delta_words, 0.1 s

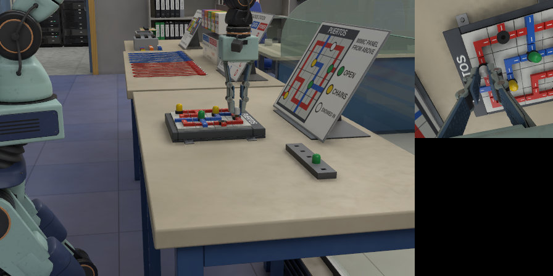R 78 296 1368, -1 100 0, -99 -1 -17, 16. Base. Camera 1217, 0 27 96, 100 0 0

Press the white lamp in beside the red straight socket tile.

R down 6 tipaway 0 close 8 B500500500
